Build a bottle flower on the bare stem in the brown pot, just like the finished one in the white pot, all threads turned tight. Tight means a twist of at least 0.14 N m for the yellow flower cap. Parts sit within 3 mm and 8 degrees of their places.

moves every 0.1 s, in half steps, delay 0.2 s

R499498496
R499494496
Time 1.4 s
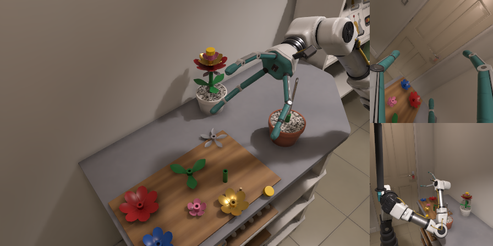C546 R520605368432514428428465561175t500404700i583548700m417548700e639653419

R501482496e501488496
R501468494e503474491
R503452493502500502500e504458489
R503442493e502448489
R499434496e498442490
R500436498e500442490
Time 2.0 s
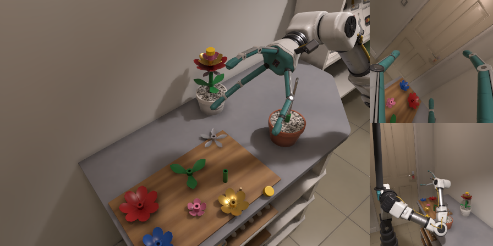C546 R520599367432514428429465560175t500404700i583548700m417548700e639647418

R499440496e502444489
R499446496e504448489
R500446498e504448491
R498450498e504450491
R500450498e504450491
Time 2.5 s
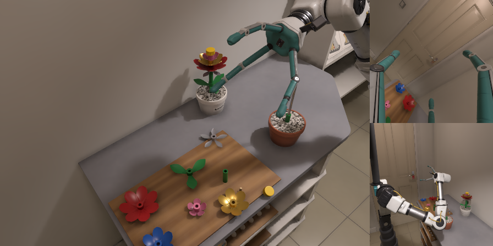C546 R520586367432514428429465560175t500404700i583548700m417548700e638634416

R499448496e503450491
R499448496e503450491
R497448496e503450493
R498450498500500498500e503452493
R500452498e503452493
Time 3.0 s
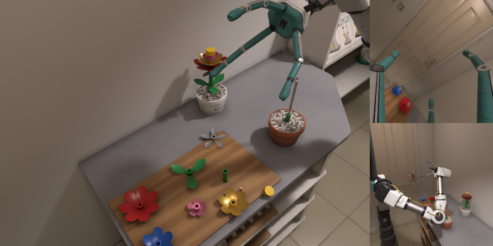C546 R520575367432514428429465560175t500404700i583548700m417548700e638623414

R500452498e503454493
R499456496e505458493
R497468496e506468491
hold
hold
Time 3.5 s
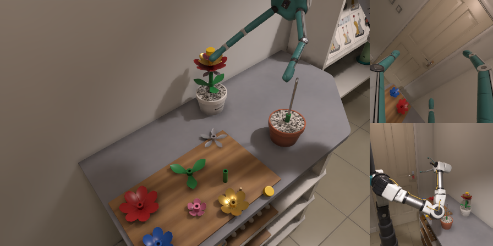C546 R520565368432514428428465560175t500404700i583548700m417548700e638613413

hold
hold
hold
hold
R501496496
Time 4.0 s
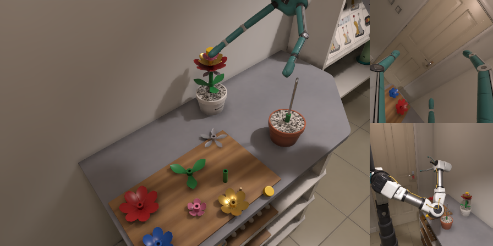C546 R520564368432514428428465561175t500404700i583548700m417548700e639612412

hold
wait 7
B501506500
B504518500
B507531500
B510542500
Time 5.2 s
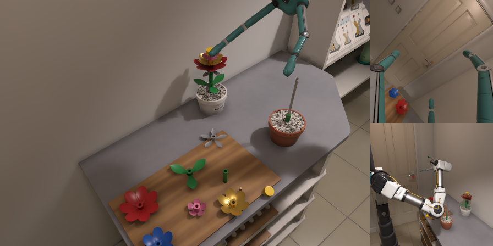C546 R519564368432514428429465561175t500404700i583548700m417548700e636612411

B512551500
B513557500
B514560500
B515561500
B514560500
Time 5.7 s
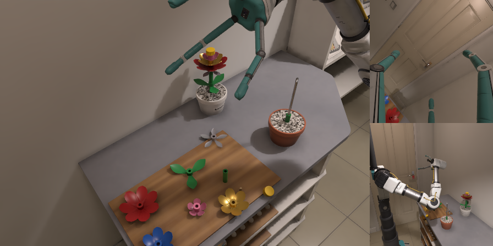C546 R492564351432515428428465560175t500404700i583548700m417548700e609612397

B513556500
B512550500
B510542500
B507532500
B505519500
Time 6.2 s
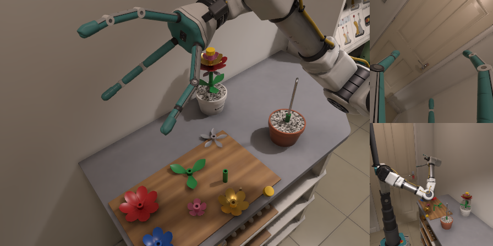C546 R465564337432515428428466560175t500404700i583548700m417548700e586612382

B502507500
hold
hold
hold
R495498493500500500500
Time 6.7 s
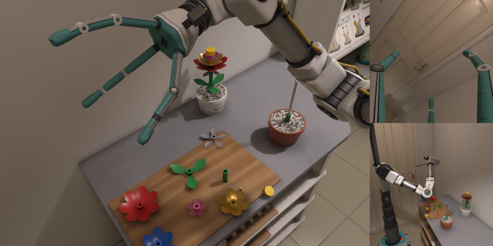C546 R463564336432514428428465561175t500404700i583548700m417548700e582612380

hold
hold
hold
hold
hold
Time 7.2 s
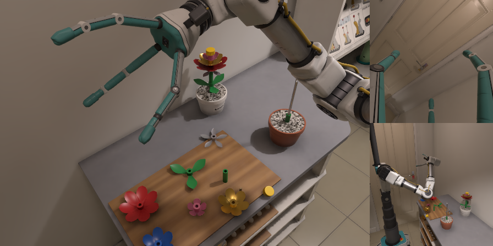C546 R462564335432514428428465561175t500404700i583548700m417548700e581612380

R505512505512504500500t500503500i497499500m503499500
R511528516527506501500t500509500i492496500m508496500
R516540523537508501500t500512500i490494500m510494500
R519546527543510502500t500511500i491494500m509494500
R517548525545510502500t500511500i491494500m509494500
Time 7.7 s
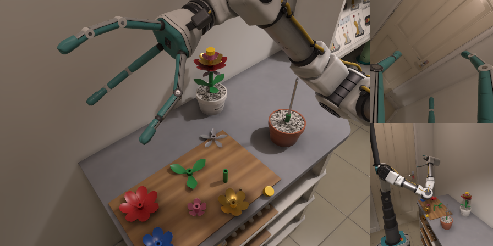C546 R463568338430522432430458558161t500413700i575544700m425544700e584611381

R517548525545512502500t500511500i491495500m509495500
R514548524545510500500t500511500i490495500m510495500
R516548521547510500500t500511500i490495500m510495500
R514546520546510498500t500511500i490494500m510494500
R514546520546510498500t500511500i491494500m509494500
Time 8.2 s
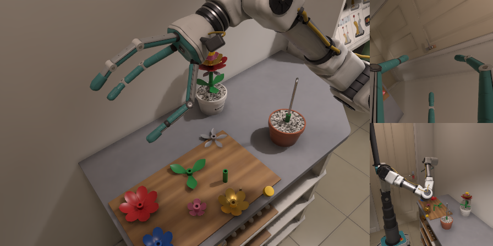C546 R467581345425541448435439546126t500431700i560535700m440535700e592608383

R513546518546508494500t500511500i490494500m510494500
R511544518545506492500t500511500i490494500m510494500
R511542516545506488500t500511500i490494500m510494500
R509542517542506484500t500512500i490494500m510494500
R509540515541504480500t500512500i490494500m510494500
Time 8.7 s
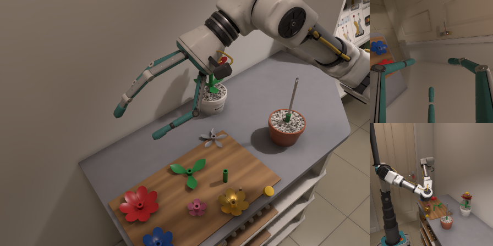C546 R469592351425558470435429527090t500449700i545526700m455526700e596605384

R507538515541504478500t500512500i489494500m511494500
R506536513540502476500t500512500i489494500m511494500
R506536511540502474500t500513500i489494500m511494500
R506536513536502473500t500511500i489494500m511494500
R507538515532500476500t500505499i494496499m506496499
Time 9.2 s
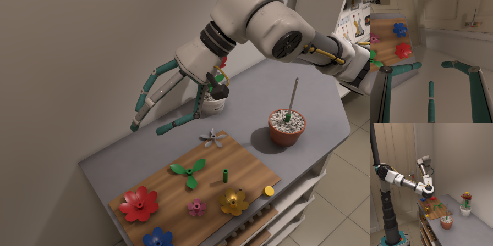C546 R472602357435575491424435508051t500469700i528516700m472516700e591599386

R510552523527494481500t500514496i482490495m518490495
R516568532524488486500t500501500i498499500m502499500
R522590541521484490500t500508498i490494497m510494497
R525604546521480494500t500494502i507504502m493504502
R525612550524478500500
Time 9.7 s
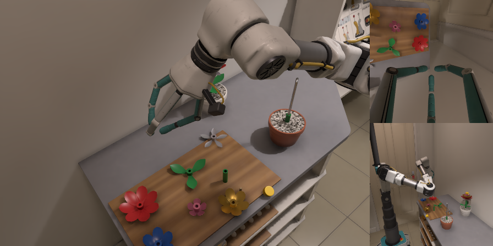C546 R475615364445584505416446491024t500480698i515509698m485509698e590598387

R527616550525478504500
R527618550527478505500
R527620548527478505500
R524618544524476496500
R520614543520478484500
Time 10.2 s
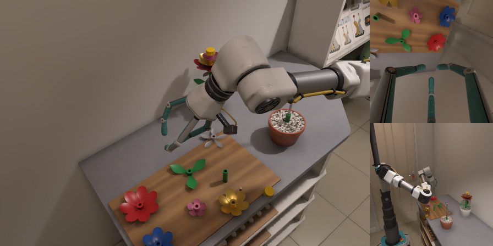C546 R480641376443581511421449468034t500477699i520512699m480512699e608607382

R513600538513480473500
R508590533508482464500
R505576528503482459500
R504572524500482457500
R504570522498484458500
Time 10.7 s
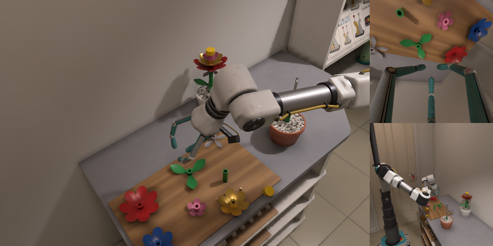C546 R484664385458590510419467451034t500477699i520512699m480512699e606609381

R502570522496484458500
R499572518494482456500
R499572514493482459500
R498562511494484465500
R499548506495488472500
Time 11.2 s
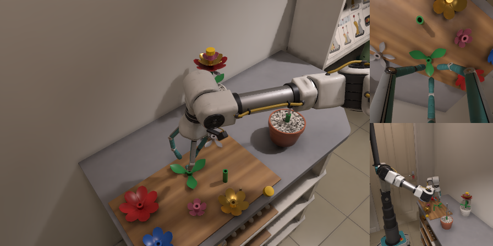C546 R487681389487599503420491441034t500477699i520512699m480512699e588609382

R498530500497494482500
R500512498
hold
hold
hold
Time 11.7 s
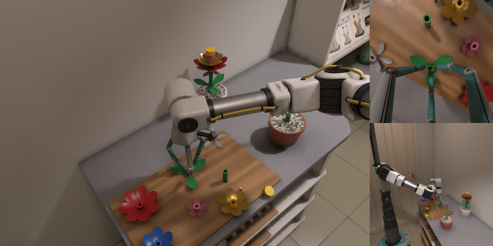C546 R487688390500600500423500437034t500477699i520512699m480512699e579610381

hold
hold
hold
R499496494
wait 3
R500510500
R498522500t500502500i499499500m501499500
R500528500t500503499i497498499m503498499
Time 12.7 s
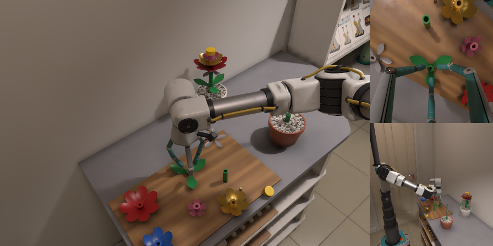C546 R487687390500600500422500437034t500477699i520512699m480512699e579610381

R500526498t500507498i491495498m509495498
R500518498t500503501i497499501m503499501
R500514498t500501500i499500500m501500500
R500508498t500506499i494497499m506497499
Rt500499500i501500500m499500500
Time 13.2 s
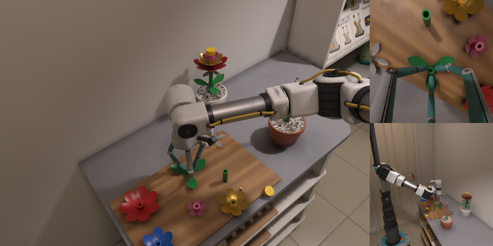C546 R487693390500600500422500437022t500482699i515509699m485509699e578612379

R500500498t500503500i497498500m503498500
Rt500506499i493495498m507495498
Rt500510497i488493496m512493496
hold
Rt500510497i488493496m511493496
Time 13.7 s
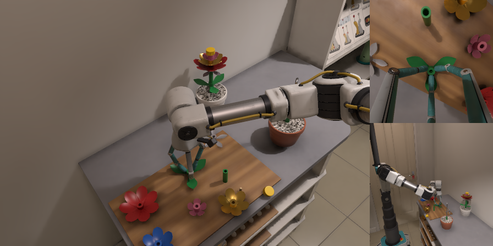C546 R487694390500600500422500437016t500485699i512507698m488507698e578612379

Rt500509497i489493496
hold
hold
R501484496e501488506
R502466498
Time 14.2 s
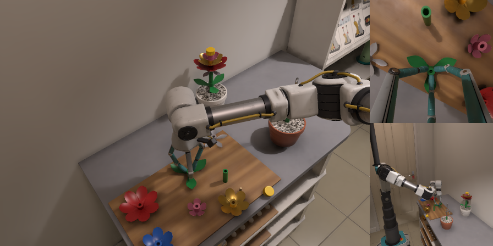C546 R487694390500600500422500437015t500485698i511507698m488507698e578612379

R508436501
R517416505
R533398512
R550392517
R565392523
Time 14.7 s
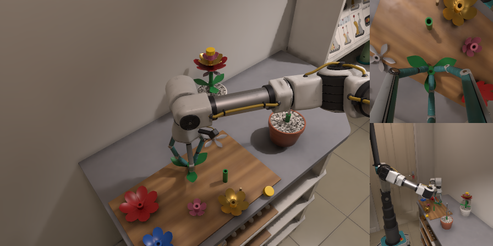C546 R490681391500600500422500437015t500485698i511507698m488507698e582607382

R574394525
R578398529i490492496m511493496
R581400532
R585406533
R587408533
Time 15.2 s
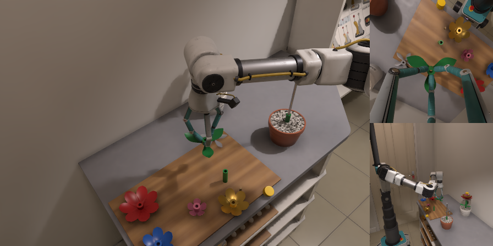C546 R505659397499600500423500437015t500485698i511507698m488507698e596597387

R590410535e578446504
R592412534
R592414536
R596418536
R598422537
